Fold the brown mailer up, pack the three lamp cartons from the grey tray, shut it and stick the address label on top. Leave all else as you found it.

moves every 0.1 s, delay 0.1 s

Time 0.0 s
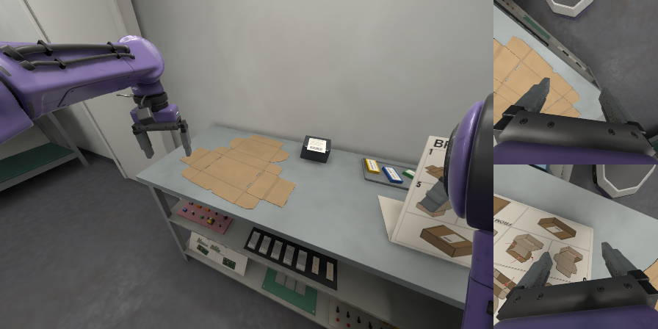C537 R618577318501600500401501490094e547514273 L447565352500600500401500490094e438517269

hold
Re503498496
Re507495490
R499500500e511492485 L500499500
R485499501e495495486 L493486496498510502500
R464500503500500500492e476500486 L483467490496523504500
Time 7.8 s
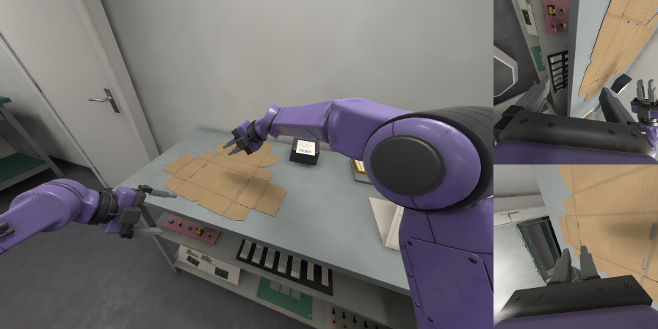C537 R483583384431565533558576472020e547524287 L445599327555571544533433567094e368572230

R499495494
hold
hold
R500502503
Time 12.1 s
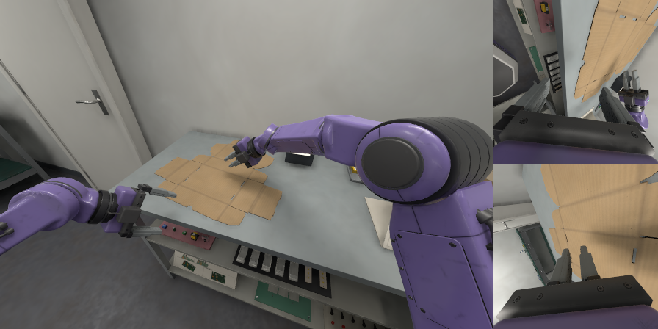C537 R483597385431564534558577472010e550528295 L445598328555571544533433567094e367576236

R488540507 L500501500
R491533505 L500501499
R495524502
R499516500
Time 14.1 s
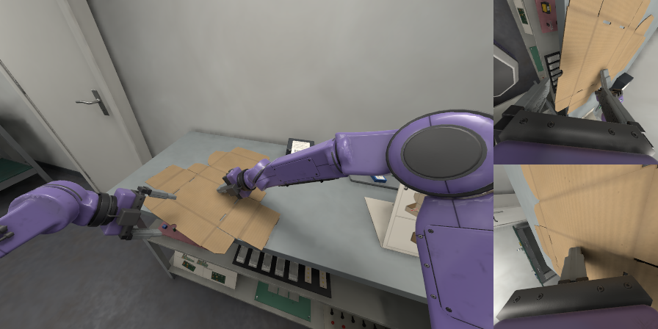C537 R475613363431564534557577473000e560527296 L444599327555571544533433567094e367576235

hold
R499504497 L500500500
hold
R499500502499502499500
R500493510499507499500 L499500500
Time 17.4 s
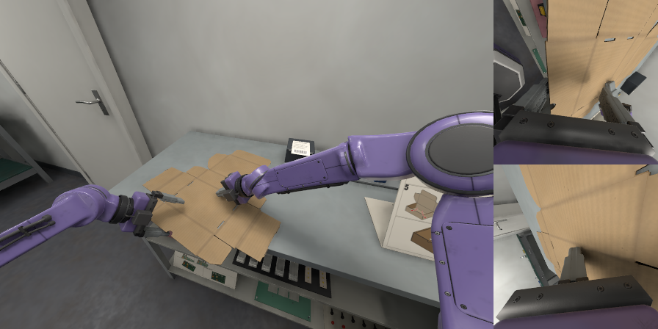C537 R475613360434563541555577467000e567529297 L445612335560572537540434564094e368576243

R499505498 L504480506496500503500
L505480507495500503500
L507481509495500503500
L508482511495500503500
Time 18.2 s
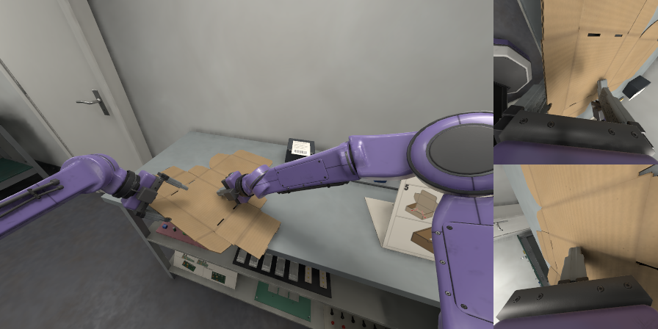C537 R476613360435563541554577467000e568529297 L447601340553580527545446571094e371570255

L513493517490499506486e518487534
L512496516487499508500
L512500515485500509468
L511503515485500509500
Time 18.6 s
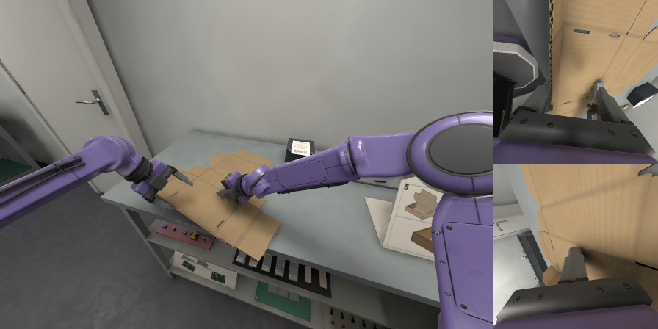C537 R476613360435563541554577467000e567529297 L450599345547587517549459577067e377565266

L511506516488500508482
L510511514491500506500
L509514513493499505500
L508517512494499504500
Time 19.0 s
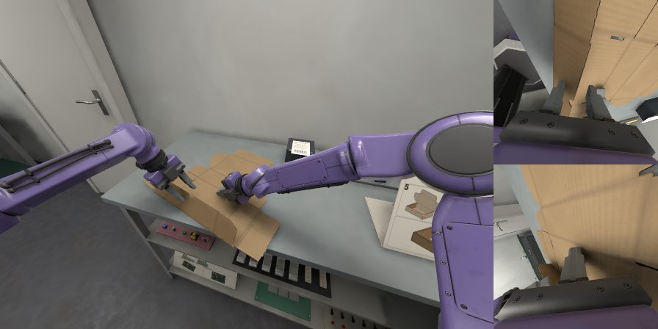C537 R476613360435563541554577467000e567529297 L453601349539592504552475582042e385560276

L507519511495500503500
L506521510496500502500
L505522508496500502500
L504521507
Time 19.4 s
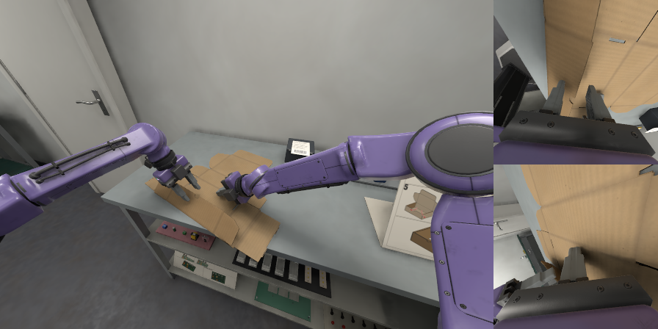C537 R476613360435563541555577468000e567529298 L455605352535594499552481583042e390560282

hold
R499506500
hold
hold
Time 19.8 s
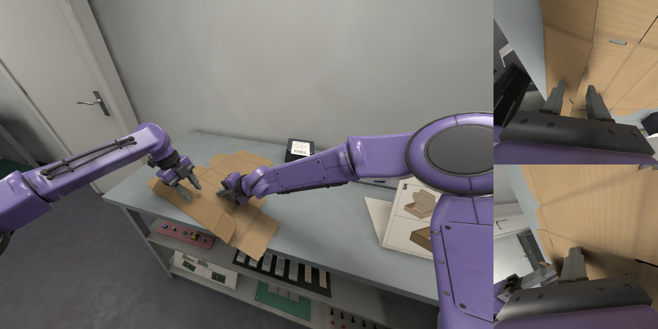C537 R475613360434563541555577468000e567530299 L455606353534594497553484584042e392559285

L502516504
hold
hold
hold
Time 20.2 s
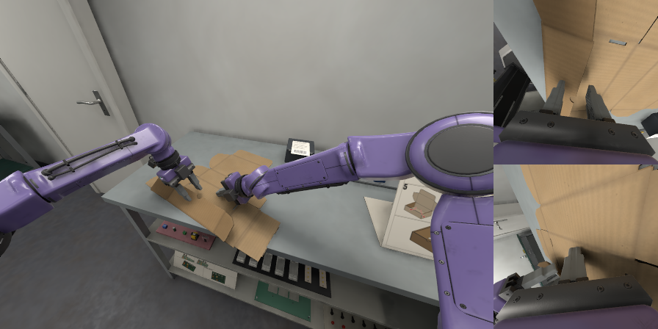C537 R475613360434563541555577468000e567529298 L456606354534594497553484584041e393559285

hold
hold
hold
hold
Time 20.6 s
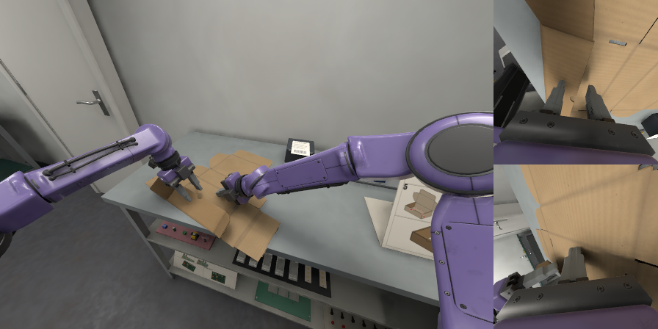C537 R475613360434563541554577468000e567529298 L456607354534594497553484584041e393560285

hold
hold
hold
hold
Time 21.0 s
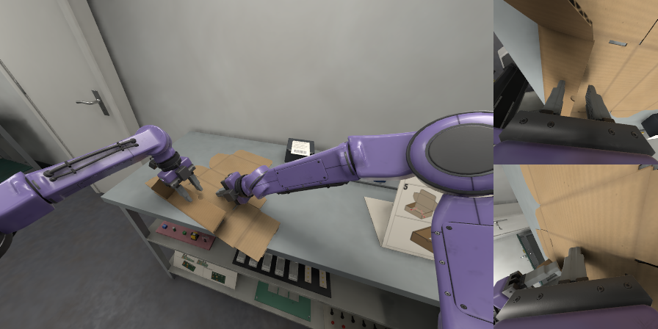C537 R475613360434563541554577467000e567529298 L456608354534594497553483583041e393560285

hold
hold
hold
hold
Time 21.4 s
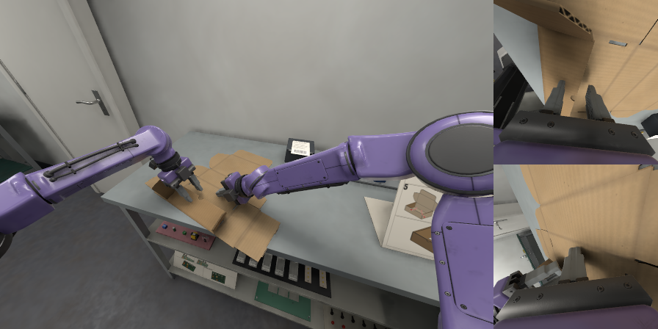C537 R475613360434563540554577467000e567529298 L456608354534594497552483583041e392560285

hold
hold
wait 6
R500502500 L500506500
R502486500498499499500e477478478 L497498497498500500500
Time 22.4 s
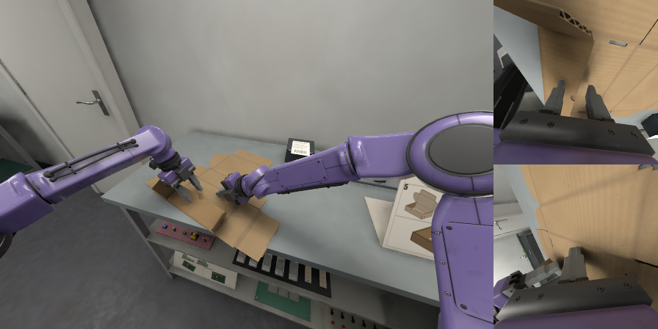C537 R475613360434563540554577467000e567529298 L456608354534594498552483583041e392560285

R507469501498498500500e466465460 L494490492496500501500
R521459502496495501500e471463454 L490487484493500504500
R537460503494493502527e488473463 L486486478491500506495
R550468505492491502500e507484477 L485491475491500506500
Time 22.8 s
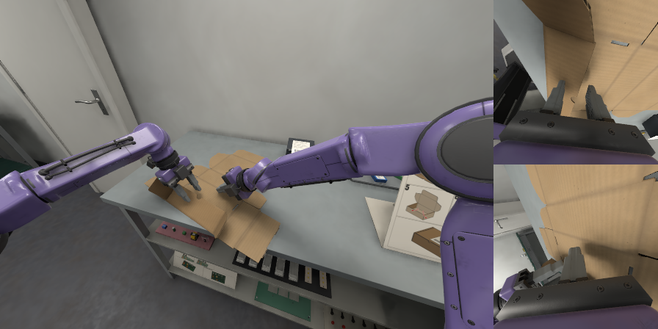C537 R478606359433564538555577467000e560521288 L455606351533594494553487584041e392558283

R557475507491490503540 L485495476492500505487
R560480507490489503500 L485500476496500502500
R560481506490489503514 L486503477500500500500
R561482505490488503500 L489503483
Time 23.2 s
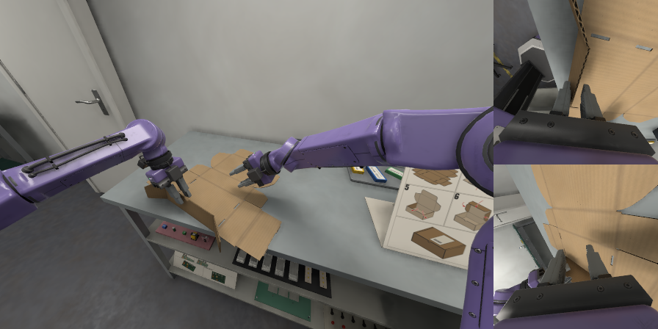C537 R494596361428565525556576466040e564517282 L450603343528595486553497585023e390556280

R560486505491489502516e513506509 L494502491502500499478
R553501505492490502500e502509514 Le496505497
R543514505493492502500e493511517
R526517503e494510516
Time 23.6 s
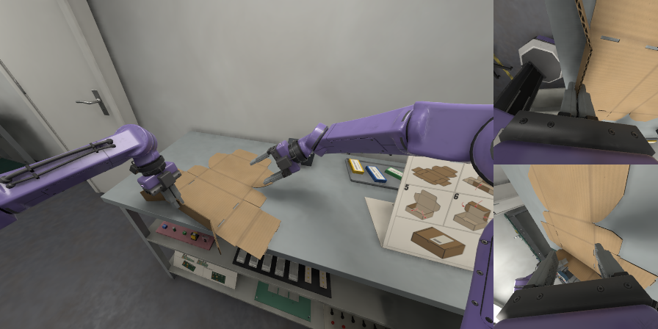C537 R513592363424564510558574465070e569518284 L447604339529595488553494585007e386557276

L500500500499500500500
L500495500497499499500
L500489500496498497500
L500484501494496496500
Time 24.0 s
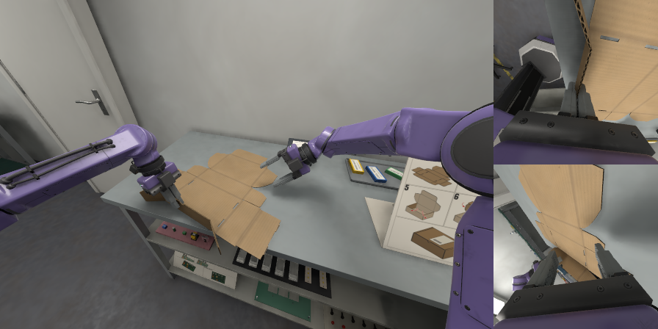C537 R519596364423563504558573465070e568521287 L447604339529595488553495585007e386558276

L500482502494495496500
L501482502493494496500
L502482502494493496500
L501482501494492496500
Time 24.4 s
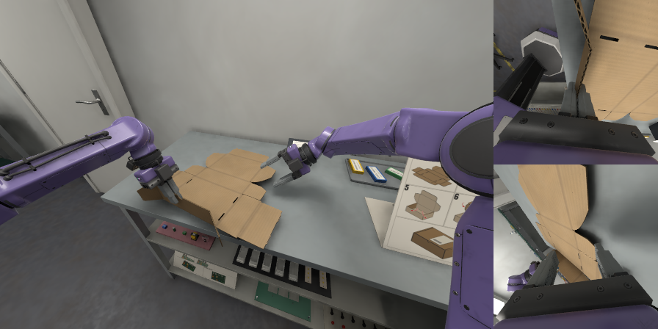C537 R519596364423564504558573465070e568521288 L448599340533593483549498587007e387556277

L500482501494493495500
L499482502494494495500
L498484503494496495500
L499488502
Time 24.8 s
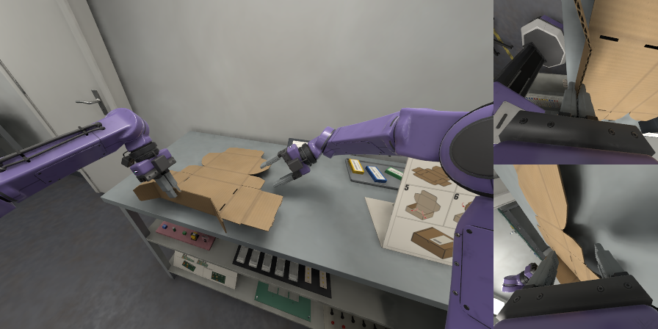C537 R519596364423564504558573465070e568521288 L448593340539590480542502591007e389554277

hold
hold
hold
hold
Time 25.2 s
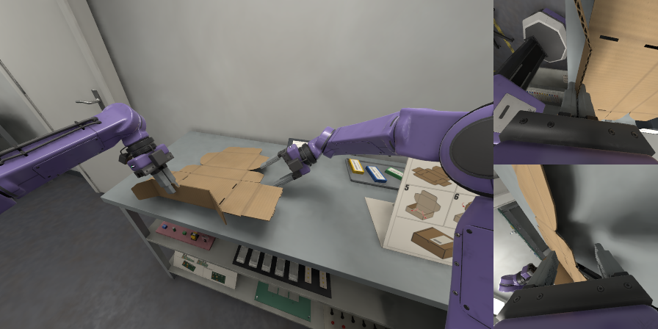C537 R519596364423564504558573465070e568521288 L447590341542588478540504592007e389553278

R491502507503500507495
R481504513507500513489
R474506517509501519500
R470506516510502521493
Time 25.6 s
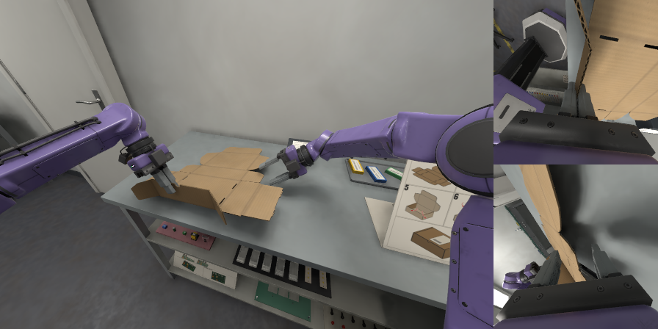C537 R516596366418557506552579468059e569523290 L447590341542588478540504592007e390553278

R469506515510503522500
R469506514510503522487
R469506514510503522500
R471506513509504521491
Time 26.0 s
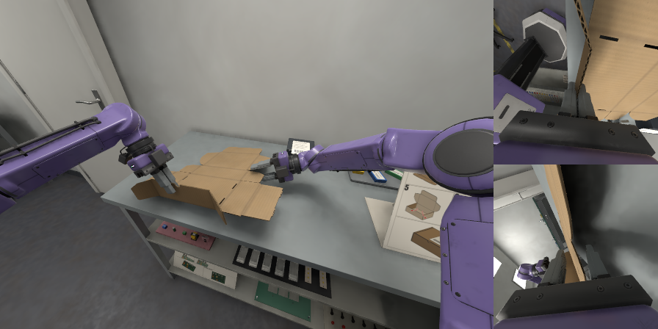C537 R506599371407535513531592476039e576530296 L447590341542588478540504592007e389553278

R477505511507503517500
R485502507505503512500
R492501504
R497500501502501503470
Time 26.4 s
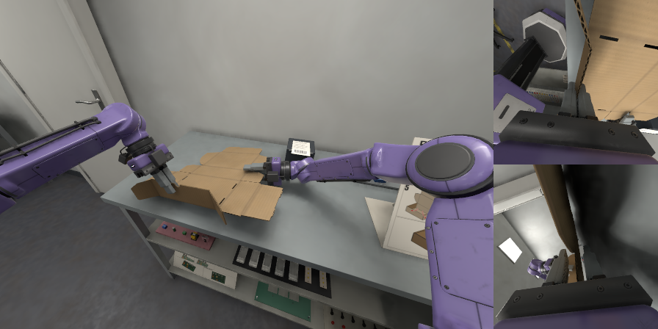C537 R498600374403517518514597482030e580540303 L447590341542588478540504592007e389553277

hold
L500500500
hold
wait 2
R500499500501499499500
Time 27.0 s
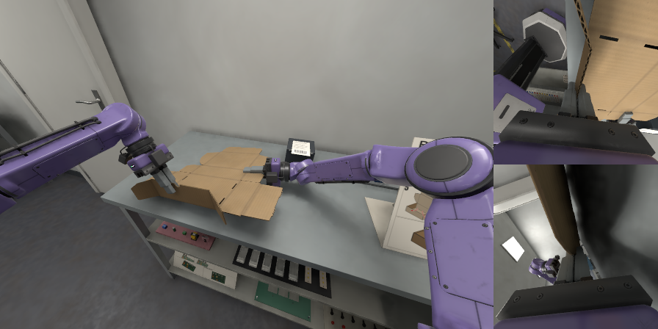C537 R498600374403515518512598484006e581541303 L447590341542588478540504592007e390553278

R498495500510497495500 L500500499500499500500
R497490500520494491500 L501500497500498500500
R495486499528491489500 L502500494500497500500
R493485498532489488500 L503500490500495500500
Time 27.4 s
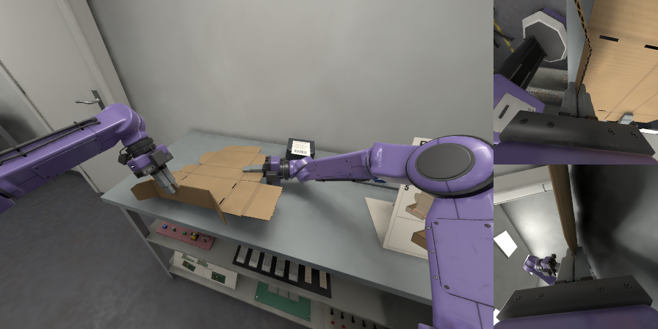C537 R498599374403519517518598496006e580540303 L447590340542588478539504592007e389553277

R492488496534488489500e500496497 L505503487501493501500
R492492494536486490500e503499498 L506506485502492501500
R492497492539486491500e507503500 L508510483503491502500
R492501490540485493500e509506501 L509512481504490503500
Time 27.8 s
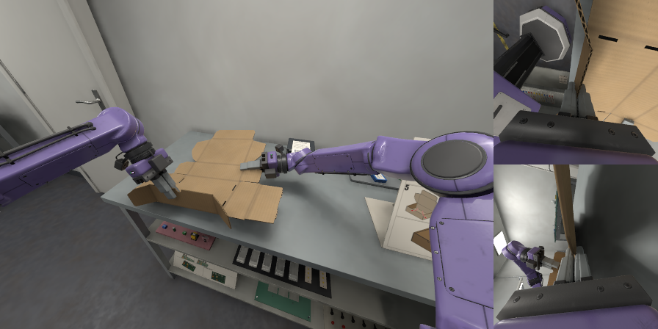C537 R495595373404524512527590534006e580538302 L449592337542589483532504595007e386553274

R492505487541485495500 L510515480505490504500
R493509485542485496500 L511517480505490504500e486508483
R494511484542486498500 L511518481505490504500
R495512483542487499500 L510519482505491505500
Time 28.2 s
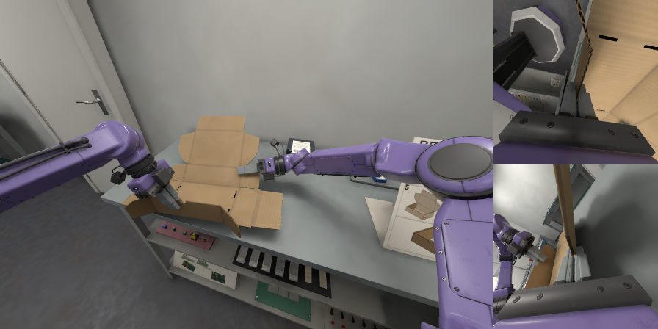C537 R493596369404525507522564573006e583540302 L452597330538592492521500598007e382554268

R496512482542489500500 L509517484505492505500
R497512481541491500500 L508516486504493505500
R498510481540493499500 L507512489503495503500
R499507483537495498500 L505508493502496502523
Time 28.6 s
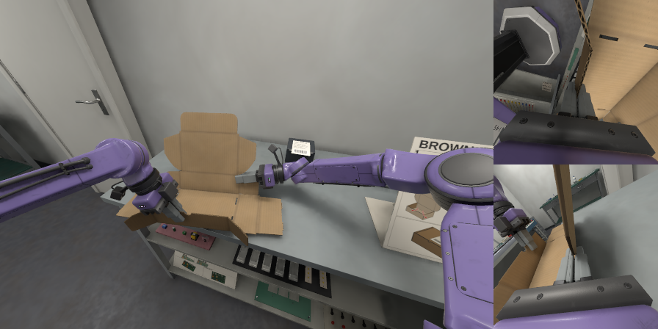C537 R491600363403522507512526596006e590545303 L455602325533594501512495599007e379555264

R500505488527497498500 L503504496
R500506493516498498500
hold
L500502502500500500500
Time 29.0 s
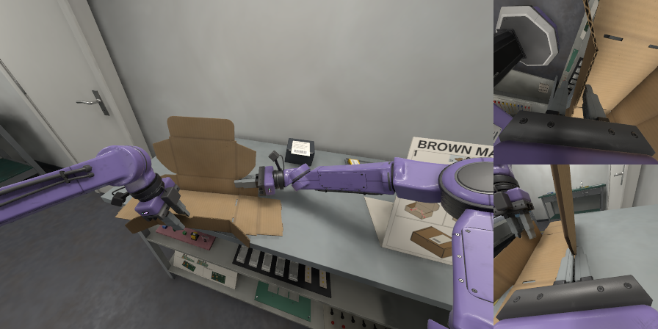C537 R491600360403520510509498600007e596549302 L456604324532595503509494599030e379555264

L500501501
L499497501500500501500
R501507502500500499500 L495480501499498502500
L488464500499494505503
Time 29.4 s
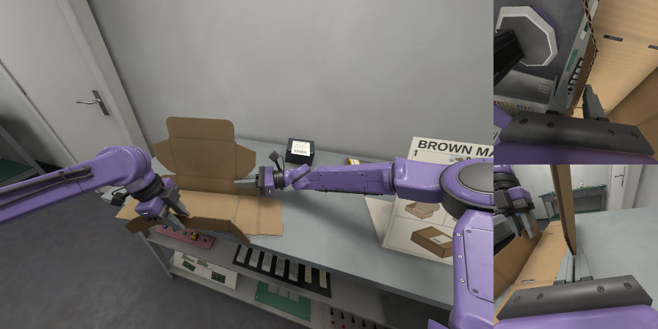C537 R491600360402520509509496600007e597549302 L456603324531595503509494599030e379555264

L472462499498485510500
L456472496497477516500e500483483
L443485495495471520500e498486481
L437494494495468523503e498488482
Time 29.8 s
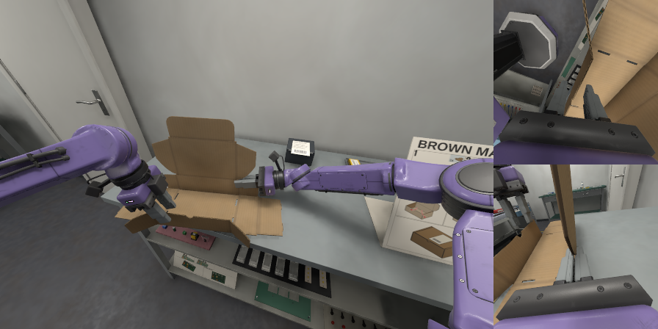C537 R491600360402520509509497600007e597550302 L447593323520598505493496600033e379550260

L437500494495467524500e499488484
L441504493495469523500e500490487
L457504495496477517500e501492491
L475503498
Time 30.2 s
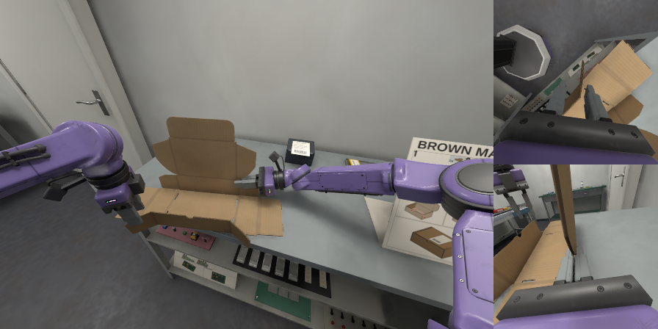C537 R491600360402520510509497600007e597550302 L428593321494600502461496592036e379547255

hold
hold
hold
hold
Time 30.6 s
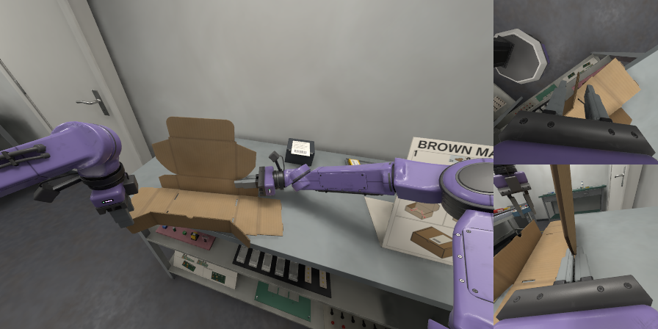C537 R491600360402520509509497600007e597550302 L423593320488599500454494589036e379546254

hold
hold
L500501503
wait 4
L499504498507501500500
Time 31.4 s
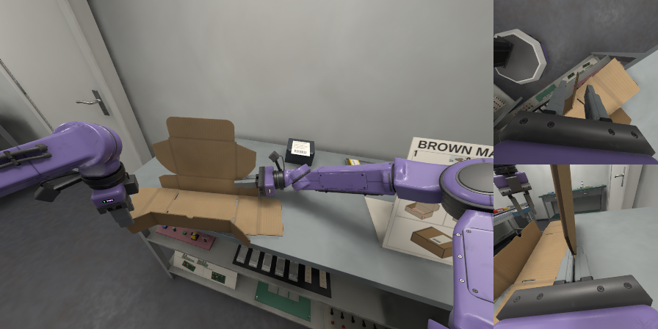C537 R491600360402520509509497600007e597550302 L423593320488599500454494589036e379546254

L497507494515502499500
L496509490521502499500
L495509489523502499500
L496509489524502499500
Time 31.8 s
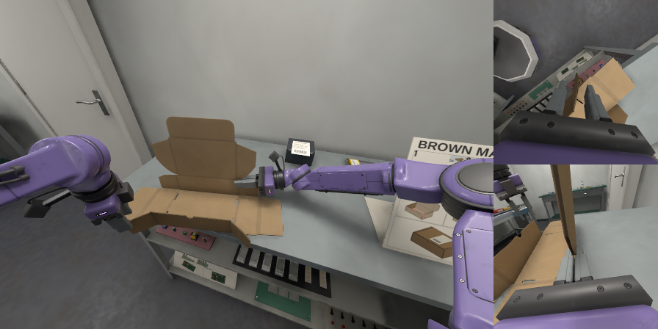C537 R491600360402520509509497600007e597550302 L422595318489598516455481587036e375551249

L497510491522502499497
L499514498515502499500
L500520506507501500497
L501524512501501500500
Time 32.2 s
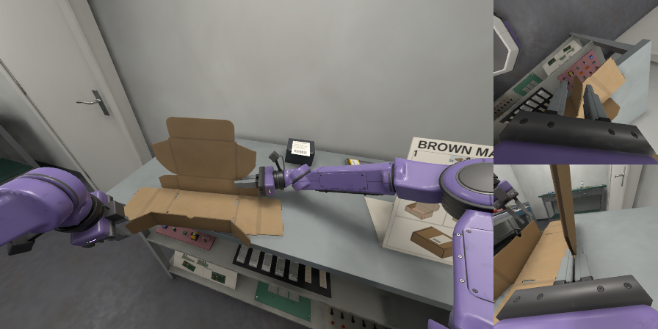C537 R491600360402520510509496600006e597550302 L421599316491592537457462582030e369566238

R501507502 L501525514498500500500
L502520511
L503516510496503501469
L501510516491517506500
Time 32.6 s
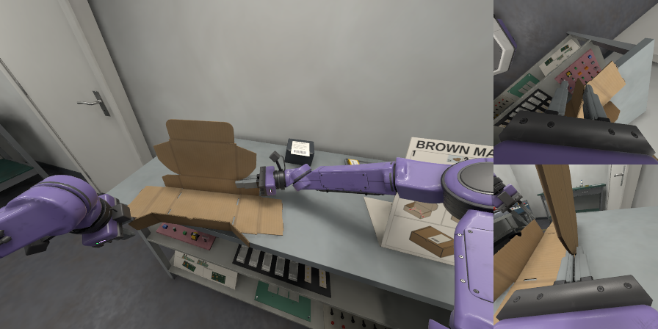C537 R492600361403521510510495599006e596549303 L420603319489592539457461581017e368567240

L499505526485532513500
L498498535481546517500e516467538
L501494537480553518500e519469543
L505494537481557516500
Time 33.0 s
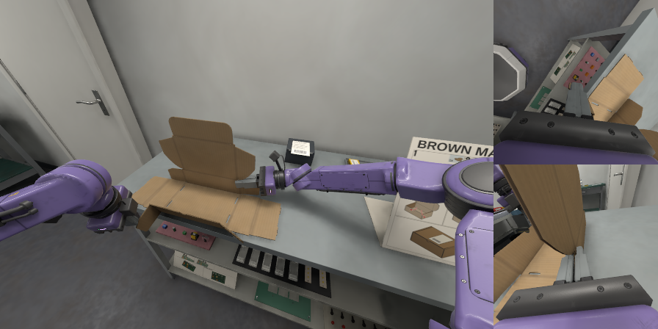C537 R491600360403521510510497599006e597549301 L420603325488595528491471595000e371559245

L509497537481558513500
L513502537482559510500
L517506536483559507500
L521509531488561505500e515505534
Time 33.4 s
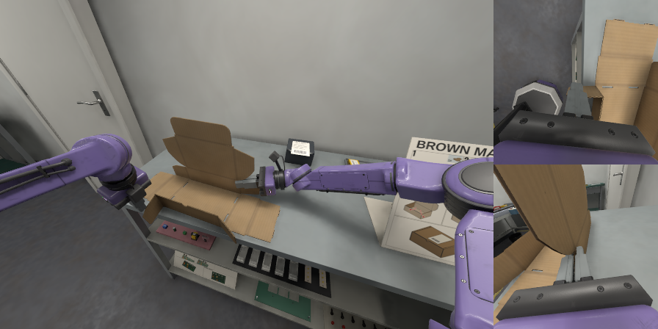C537 R491600360403521511510495599006e597549302 L423601335487598515553494584000e378552259

L523503523494562503500e509512525
R499507499 L526500514498563501500
L527500509500563500500
L528501505500562500500
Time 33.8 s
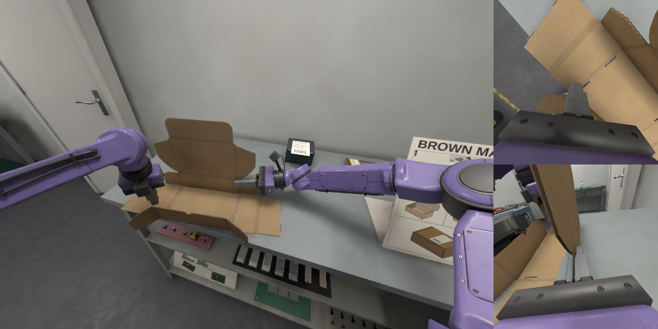C537 R491600360403520510509495599006e597550302 L430602342494599514595502532000e382554268

L529501501500562500500
L528501495500562501500e500515509
L527501491500562501500
L524501486499562501500
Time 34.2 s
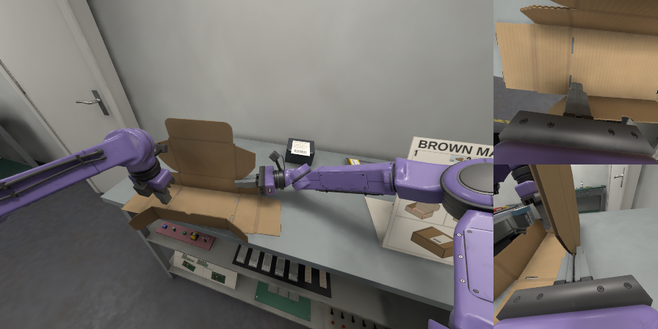C537 R491600360403520510509495599006e597549301 L439602341503599515594503465000e382557271

L521501483499562501500
L517501479499562501500
L513502478499559500500e497514501
L509502483499543500500
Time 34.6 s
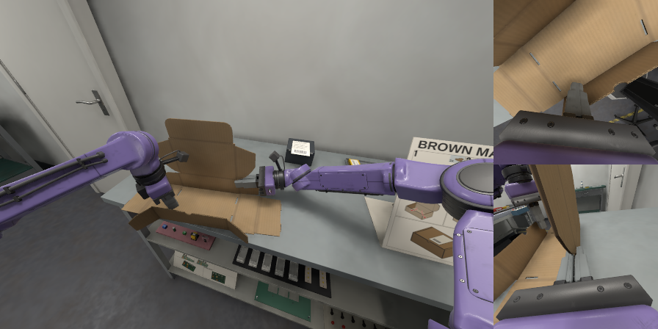C537 R491600360403520510509495599006e597550302 L446602336510599509550503413000e382561273

L504501491499525500500
L502501497
hold
L500501500
